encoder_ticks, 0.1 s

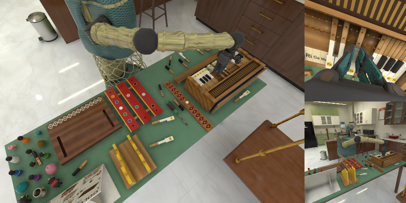R joints 114 14 61 70 120 79 69, 889 6 131, -1 0 -100, -37 -93 0, 13. Torso joints 456. Base. Camera 873 -785 890, -27 41 -87, 85 53 -1
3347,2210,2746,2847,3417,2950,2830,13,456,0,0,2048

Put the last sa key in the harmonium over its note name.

3346,2211,2746,2847,3417,2949,2830,28,456,0,0,2048
